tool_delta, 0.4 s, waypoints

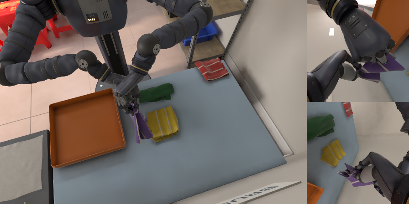R -110 626 316, 21 72 -66, 96 -1 29, 0, tips 13 34 125, 23 47 124, 4 47 126, -10 43 56, -22 42 51. L -90 560 251, 20 72 -66, 96 0 29, 0, tips 14 -34 125, 25 -47 125, 8 -49 126, -10 -43 56, -22 -42 51. Base. Camera 847, -3 89 45, 100 3 0

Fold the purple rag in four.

R499501501500498500500t504518494i499495498m501493495r500500500l500500500 L498501500500498500500t502480493i496507497m498509495r499501500l500500500 B500500500
